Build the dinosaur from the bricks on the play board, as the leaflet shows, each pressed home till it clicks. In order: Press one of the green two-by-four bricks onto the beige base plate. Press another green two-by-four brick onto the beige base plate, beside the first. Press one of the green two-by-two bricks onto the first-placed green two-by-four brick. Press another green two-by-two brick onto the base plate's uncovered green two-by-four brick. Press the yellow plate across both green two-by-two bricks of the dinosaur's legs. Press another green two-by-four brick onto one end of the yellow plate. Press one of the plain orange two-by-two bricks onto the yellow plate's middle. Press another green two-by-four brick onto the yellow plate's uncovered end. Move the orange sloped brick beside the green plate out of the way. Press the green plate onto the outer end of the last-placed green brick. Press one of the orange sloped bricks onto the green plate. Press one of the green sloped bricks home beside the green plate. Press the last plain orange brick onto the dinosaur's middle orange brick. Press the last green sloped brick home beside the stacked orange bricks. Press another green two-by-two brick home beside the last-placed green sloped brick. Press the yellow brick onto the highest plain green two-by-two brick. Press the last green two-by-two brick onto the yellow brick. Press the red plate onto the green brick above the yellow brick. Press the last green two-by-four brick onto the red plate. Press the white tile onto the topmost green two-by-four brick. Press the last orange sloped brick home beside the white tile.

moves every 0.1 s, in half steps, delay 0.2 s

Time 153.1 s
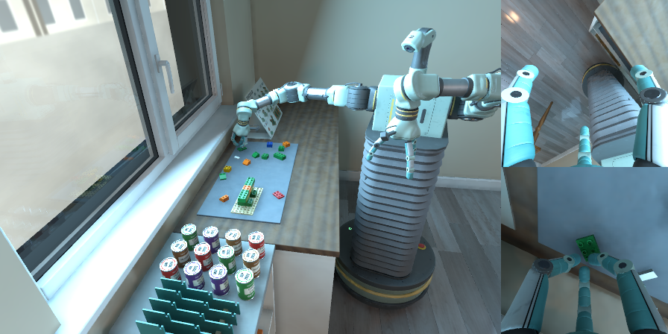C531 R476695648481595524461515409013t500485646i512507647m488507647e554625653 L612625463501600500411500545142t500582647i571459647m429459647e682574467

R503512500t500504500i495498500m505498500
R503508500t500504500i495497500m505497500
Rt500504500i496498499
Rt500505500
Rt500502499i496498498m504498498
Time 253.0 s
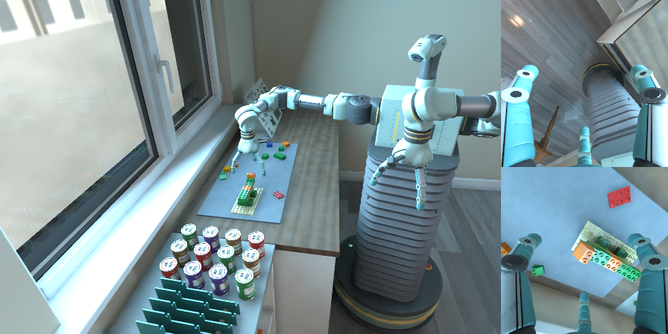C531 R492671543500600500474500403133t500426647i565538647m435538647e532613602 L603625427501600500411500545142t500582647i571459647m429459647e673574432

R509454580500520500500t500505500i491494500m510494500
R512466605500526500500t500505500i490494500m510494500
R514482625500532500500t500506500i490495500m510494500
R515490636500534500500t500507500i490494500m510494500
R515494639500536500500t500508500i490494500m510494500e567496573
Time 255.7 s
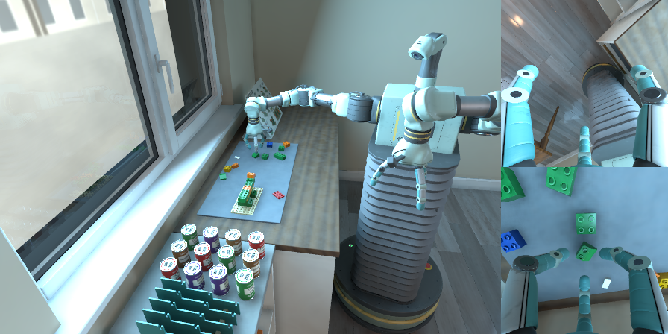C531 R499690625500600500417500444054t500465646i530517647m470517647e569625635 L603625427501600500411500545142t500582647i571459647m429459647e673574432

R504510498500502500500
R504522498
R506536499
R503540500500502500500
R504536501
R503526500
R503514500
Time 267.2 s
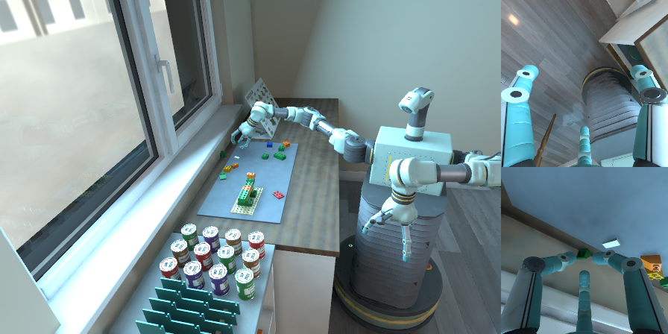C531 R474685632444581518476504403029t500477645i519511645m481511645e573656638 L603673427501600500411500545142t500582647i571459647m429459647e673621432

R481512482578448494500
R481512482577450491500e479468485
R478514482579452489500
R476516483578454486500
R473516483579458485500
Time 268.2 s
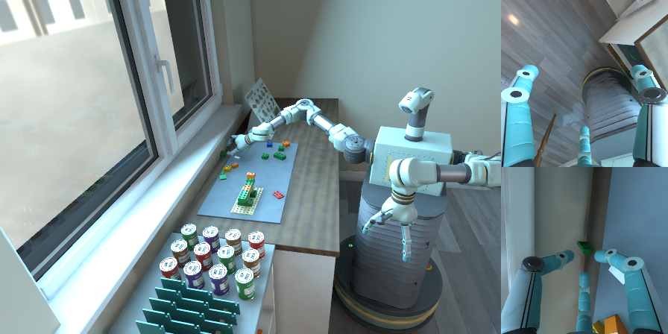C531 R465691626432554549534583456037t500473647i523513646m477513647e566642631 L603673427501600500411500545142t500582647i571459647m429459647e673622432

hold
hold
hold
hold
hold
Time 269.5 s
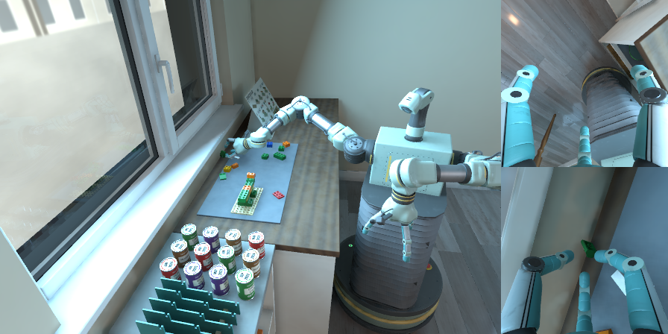C531 R461692626431549553540587473037t500473647i523513646m477513647e560637626 L603673427501600500411500545142t500582647i571459647m429459647e673622432

R490504510
R491506508
R492506509
R492504509
R491504511
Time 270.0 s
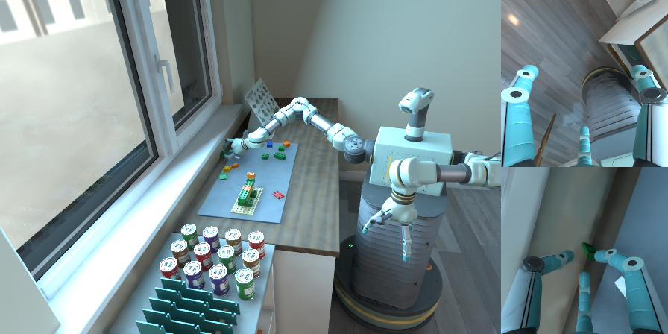C531 R459693628431549553540587473037t500473647i523513646m477513647e559638626 L603673427501600500411500545142t500582647i571459647m429459647e673622432

R490502510
R491502511
R491502511
R491502511
R488500511
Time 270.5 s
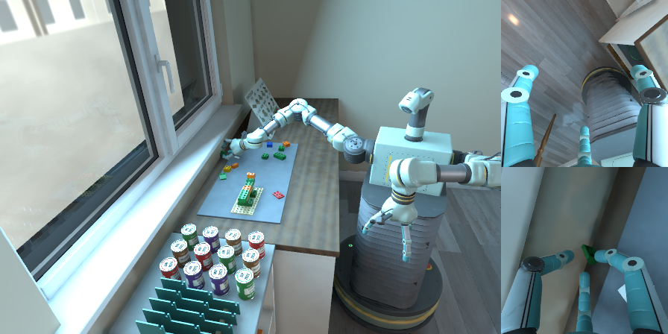C531 R457695629431549553540587473037t500473647i523513646m477513647e558640625 L603673427501600500411500545142t500582647i571459647m429459647e673622432

R490500510
R490502510
R491502511
R491502511
R491504511
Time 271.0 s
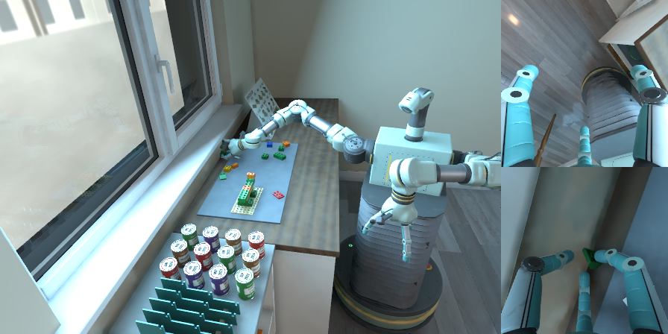C531 R455696631431549553540587473037t500473647i523513646m477513647e557641625 L603673427501600500411500545142t500582647i571459647m429459647e673622432

R491504511
R491506508
R492504506
R496502505
hold
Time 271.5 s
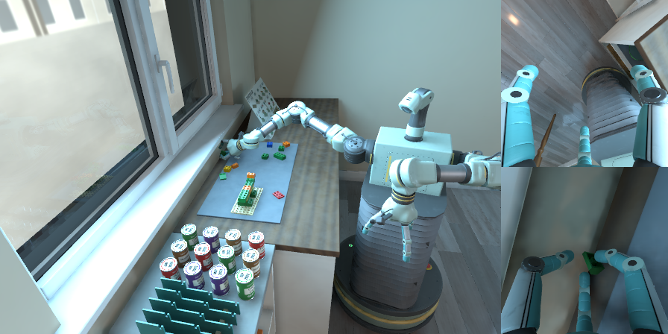C531 R452697633431549553540587473037t500473647i523513646m477513647e556643624 L603673427501600500411500545142t500582647i571459647m429459647e673622432

hold
hold
R500498503t500502500i499499500m501499500
Rt500505498i495497498m505497498
Rt500504500i498499500m503498500
Rt500510500i492495500m509495500
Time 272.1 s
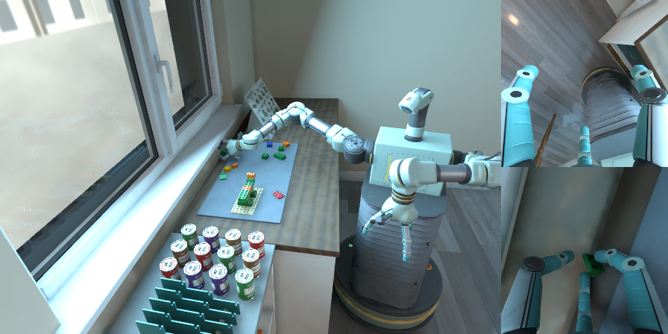C531 R452698634431549553540587473036t500474647i522513646m477513647e555643624 L603673427501600500411500545142t500582647i571459647m429459647e673622432

R502498501t500501500i499499500m501499500
Rt500505498i492496497m507496497
Rt500504500i496498500m504498500
Rt500503501i502501501m498501501
Rt500502501
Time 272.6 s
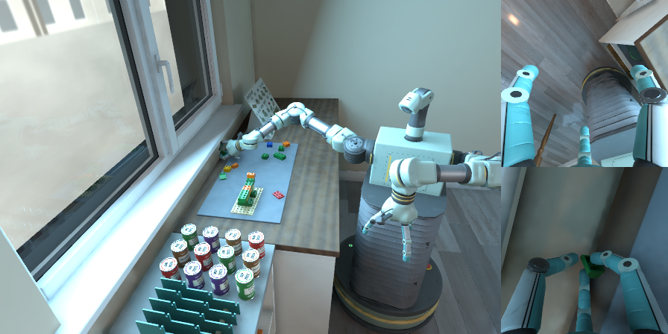C531 R451698634431549553540587473020t500482645i516509645m484509645e555644624 L603673427501600500411500545142t500582647i571459647m429459647e673622432

Rt500500499i497499499m503499499
Rt500504497i490495496m509495496
Rt500507496i487493494m513493494
Ri489495495m511495495
Rt500504499i491496496m506500498
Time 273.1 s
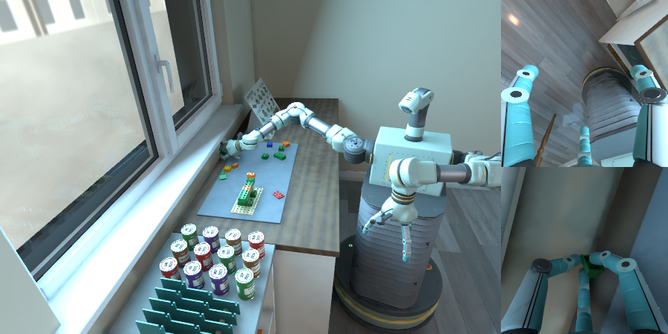C531 R451698634431549553540587473015t500486645i515508646m486506645e555644624 L603673427501600500411500545142t500582647i571459647m429459647e673622432

hold
Ri491495496m505502499
Rm505503499
Ri491494496
Rt500504498i490494495m507502498
Rt500505498i490494495
Ri489494495m508502498
R503496500
R504494501
R509492502i489494494
R512490502m508502497
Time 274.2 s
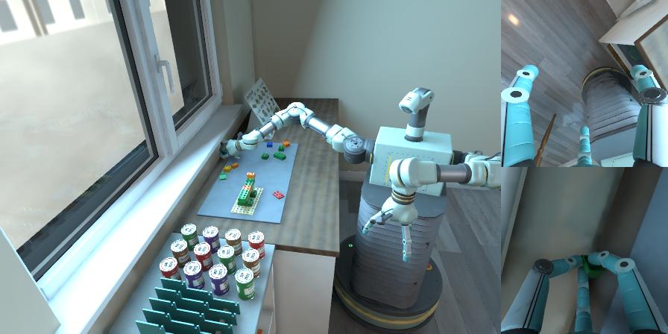C531 R451698634430549553540587473012t500487645i515507646m488504645e555644624 L603673427501600500411500545142t500582647i571459647m429459647e673622432

R519486502i489493494m509502497
R522486502t500504498m509501497
R519488502i489496495m509499497
Ri491500497m508497496
Ri493502498m507496497
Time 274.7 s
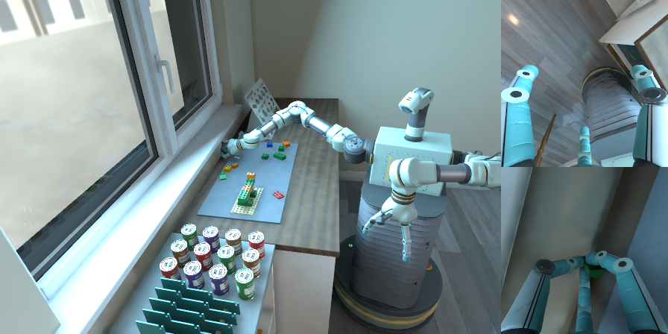C531 R453697634431549553540587473007t500491644i512502644m490507645e556642625 L603673427501600500411500545142t500582647i571459647m429459647e673622432

Rt500501500m506496497
Ri494503498m505496497
Rt500499501i494504499
Ri495504500m503497498
Rt500498501i496505500m502498499
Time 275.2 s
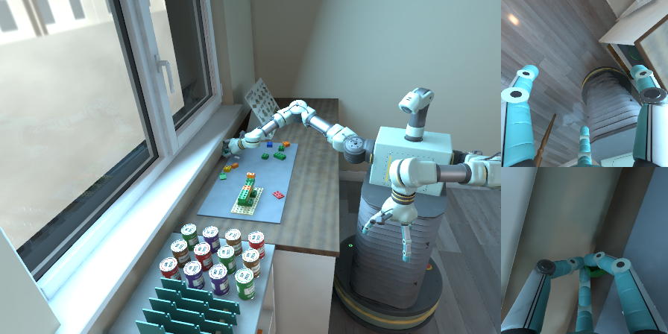C531 R455696634431549553540587473004t500492643i510502643m490506645e557642626 L603673427501600500411500545142t500582647i571459647m429459647e673622432

Rt500497502i500504501m501500500
R503494500502502501500t500497501i501504501m500501500
R503492500503504503500t500496502i503506503m498502502
R506490499505506504500i503506503m497502501
Ri503506503
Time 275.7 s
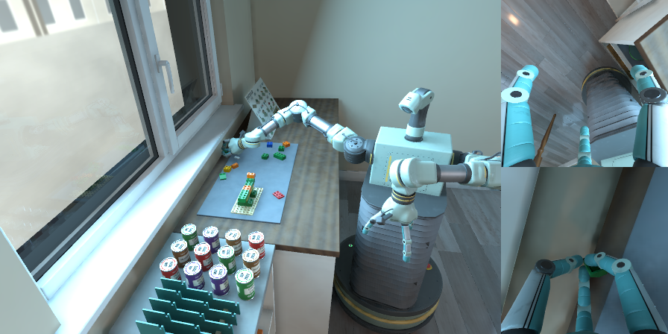C531 R455696634431548554540588473008t500488645i511503644m489506646e557641626 L603673427501600500411500545142t500582647i571459647m429459647e673622432

R507492501i502505502m500501500
R504494501m501500500
Ri499499499
hold
Ri499498499
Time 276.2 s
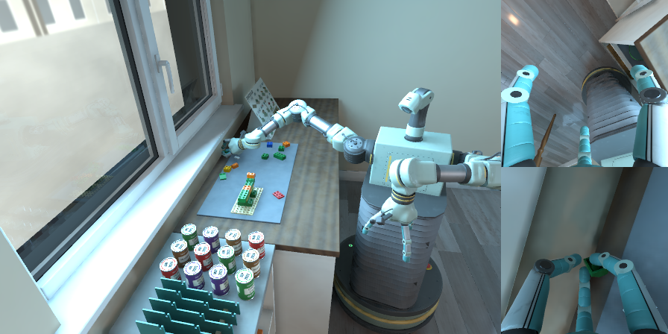C531 R455695634431546556538589473015t500486647i514510648m487508647e557641625 L603673427501600500411500545142t500582647i571459647m429459647e673622432

hold
R503498500498500499500t500491500i506503500m493504500
R503498503498500496500t500488500i510505500m490506500
R505500504498502493500m491505500
R506502505496502489500i505503500
R506504505496504486500
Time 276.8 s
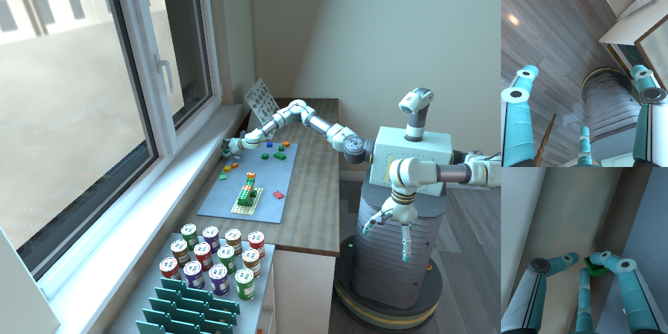C531 R455695634432547556539588473026t500478647i518510647m483510647e557641625 L603673427501600500411500545142t500582647i571459647m429459647e673622432

R505504507496502486500
R503504505496502486500
R505504507496502486500
R505502504496502489500
R505500504498502490500
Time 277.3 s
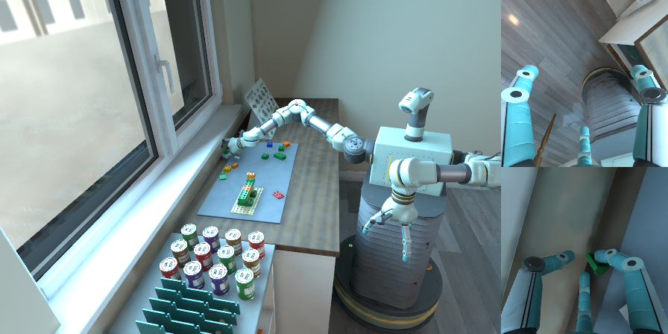C531 R456696635436553556545584471036t500474647i523513647m478513647e556640624 L603673427501600500411500545142t500582647i571459647m429459647e673622432

hold
R503498503
hold
hold
hold
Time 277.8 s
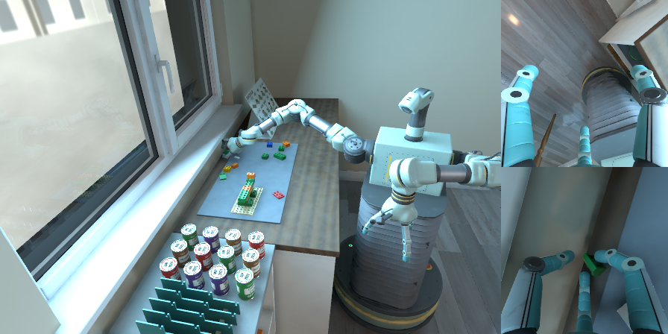C531 R456697636440558556550581469036t500474647i523513647m478513647e555639623 L603673427501600500411500545142t500582647i571459647m429459647e673622432

hold
R503500503498502496500
R503502503498504493500t500501500i499499500
R502504504496504489500t500504499i495497498m505497498
R500504503496504489500t500502500i498499500m502499500
R500502503498504490500t500503499i496498499m504498499
Rt500500501i501501501m499500501
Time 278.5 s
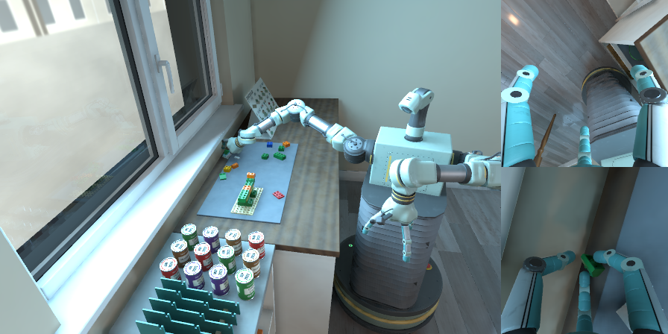C531 R456698636444561556552579467031t500476646i520512646m480512646e554639622 L603673427501600500411500545142t500582647i571459647m429459647e673622432

Rt500499500
hold
Ri501500500
Rt500504500i496498500m504498500
Ri496497500
Rt500504500i496497500m505498500
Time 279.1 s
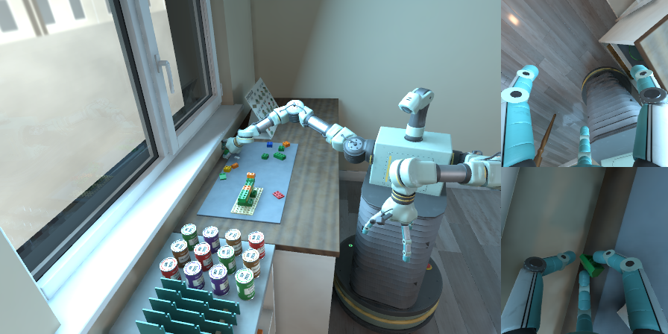C531 R456699636447563556554577466032t500476646i521512647m480512647e553639621 L603673427501600500411500545142t500582647i571459647m429459647e673622432

Rt500501500i499499499m501499499
Rt500502499i495498498m505497498
Rt500505497i491496495m509495495
Rt500503498i494497497m506498497
Rt500503499i494497497m506498497
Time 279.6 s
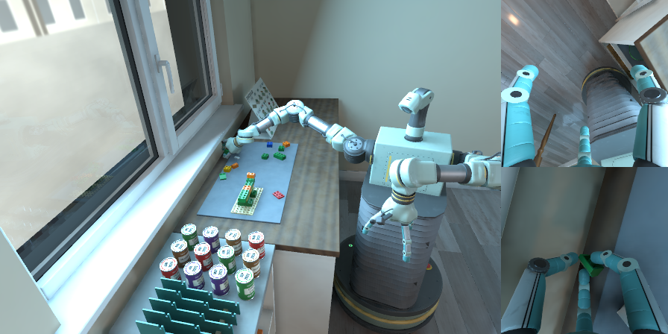C531 R456699636447563556554577466023t500480646i517509646m483509646e553639621 L603673427501600500411500545142t500582647i571459647m429459647e673622432

Ri493497497m507499497
hold
Rm508499497
hold
Ri492497497
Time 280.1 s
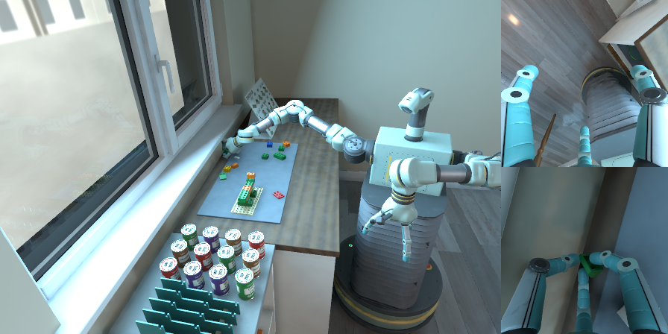C531 R456699636447563556554577466020t500483645i516508645m484507646e553639621 L603673427501600500411500545142t500582647i571459647m429459647e673622432

Rt500503499m509499497
R503494500503500503500
R504492501503500505500i491497497m509499496
R506488499506500508500m510498496
R507486501508500509500i490497496
hold
Rm510498495
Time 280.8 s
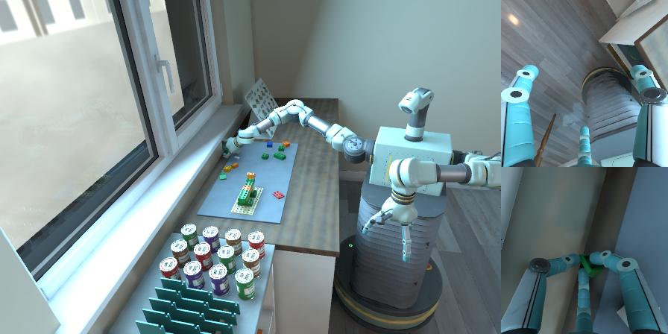C531 R456698636445561557553578467019t500483645i516508646m484508646e553639621 L603673427501600500411500545142t500582647i571459647m429459647e673622432

Rt500503499m511498495
R503496500
Ri489496495
Rm512498495
R503496500502500501500
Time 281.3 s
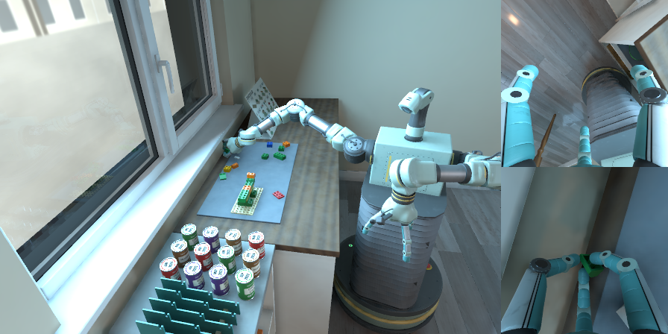C531 R457697636444558559551580469019t500484645i516508646m484508646e553638621 L603673427501600500411500545142t500582647i571459647m429459647e673622432

R506492499503500503500i489497495
R510488500506500505500
R514484501508502506500
R520482501508504506500m512499494
R526482500505508504500t500502499
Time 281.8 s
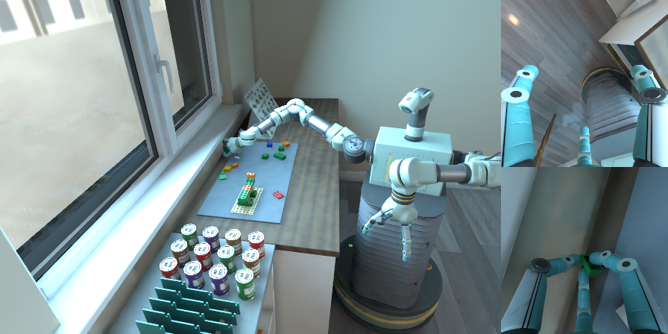C531 R457697636443557560550581470019t500484645i516508645m484508646e554638621 L603673427501600500411500545142t500582647i571459647m429459647e673622432

R534484499502510504500e505474494
R546486501497516503500i489497496e506466489
R556488502493522502500m513498494e509466492
R563490502490526502500e512468495
R568492502489528504500
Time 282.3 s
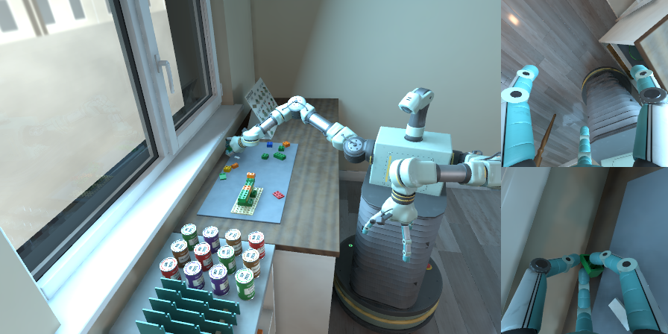C531 R462694636444553564546584470019t500484645i516508645m484508646e555634621 L603673427501600500411500545142t500582647i571459647m429459647e673621432

R568496502488530505500
R570498503488530505500t500501499
R570500503488530505500
R570502503489528507500
R566504502491526505500i488497495
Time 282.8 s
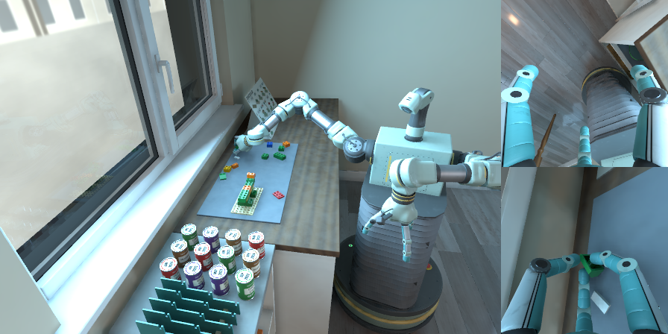C531 R474693637455556569537582457019t500484645i516509646m484508646e559628621 L603673427501600500411500545142t500582647i571459647m429459647e673622432

R558504501492524504500t500501500
R546502501493520505500
R533500501495514503500
R522502502
R512506502
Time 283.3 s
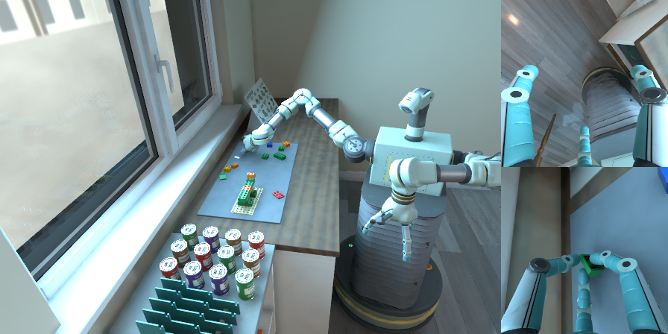C531 R485694637464559572527580447019t500484645i516509646m484508646e562626622 L603673427501600500411500545142t500582647i571459647m429459647e673622432

R507508501
R503508500
Rm514498494
hold
Ri488498496
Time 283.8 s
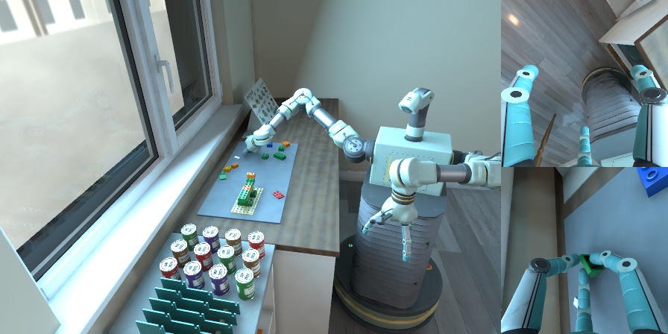C531 R488696637466560572524580445019t500484645i516509646m484508646e563626623 L603673427501600500411500545142t500582647i571459647m429459647e673622432

hold
Ri488498495
hold
hold
Rt500501500i494499498m507499497
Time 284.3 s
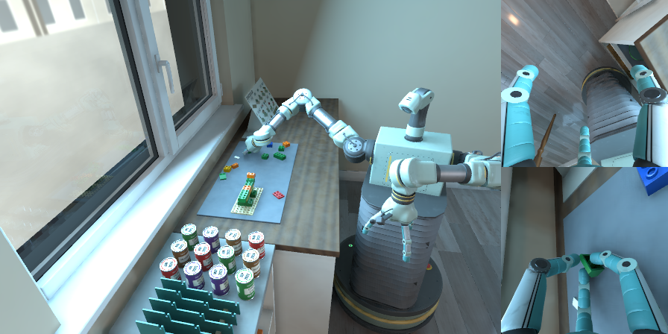C531 R488696637466560572524580445019t500484645i517509646m485508646e563626623 L603673427501600500411500545142t500582647i571459647m429459647e673622432

Rt500501500i500500501m501500500
Rt500498500i501501500m499501500
Rt500497500i502501500m497502500
Rt500496500i502501499
hold
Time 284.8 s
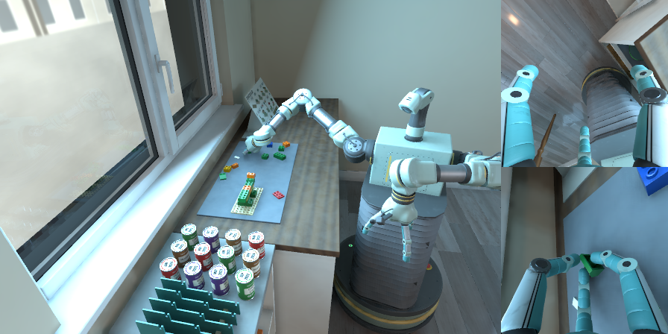C531 R488696637466560572524580445021t500483645i518509647m484508646e563626623 L603673427501600500411500545142t500582647i571459647m429459647e673622432

Rt500498500i501501500m498502500
Rt500497501i501501501m498502500
Rt500495501i503502500m496502500
Ri503502500
Rt500497501
Rm499501501
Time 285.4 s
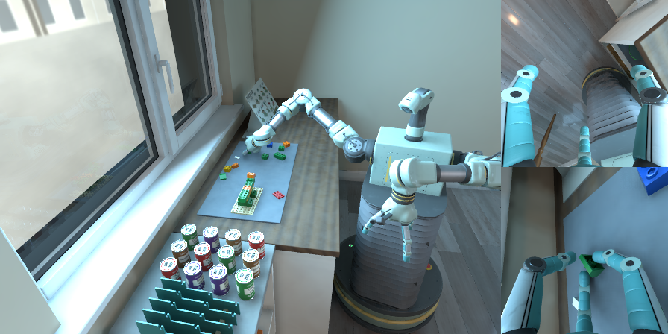C531 R488696637466560572524580445032t500476646i521511646m479512646e563626623 L603673427501600500411500545142t500582647i571459647m429459647e673622432

R503494500
R503486500
R503472500
R503458503
R503452500497500500500
R503458500494500498500
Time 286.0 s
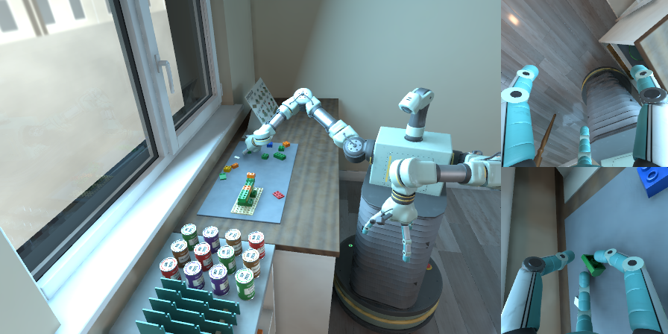C531 R488695637466560572524580445036t500474647i523513646m477513647e563626623 L603673427501600500411500545142t500582647i571459647m429459647e673622432

R505468497485502496500
R507480495476502491500
R508486494469502487500t500492500i507505501m493504500
R509490492463502485500t500488500i510506501m490506500
R510492490459502484500
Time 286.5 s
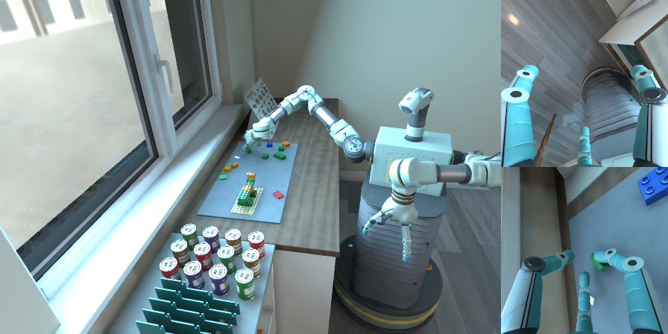C531 R488689636469566568526575439037t500474647i523513646m477513647e566623623 L603673427501600500411500545142t500582647i571459647m429459647e673622432

R510494488457502483500i505503500
R510494488457502483500e504522514
R509494489457502483500
R509496489457502483500
R509496489457502483500
